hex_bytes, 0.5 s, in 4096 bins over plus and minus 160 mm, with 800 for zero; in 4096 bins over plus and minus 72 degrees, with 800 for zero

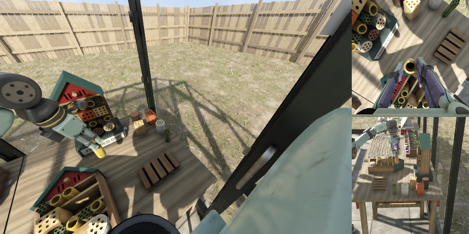R -308 346 268, 8 97 24, 94 1 -34, 30. Base. Camera 562, 0 65 76, 100 0 0

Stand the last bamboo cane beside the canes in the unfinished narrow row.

2E37D67577CA8178E4C8F800800800
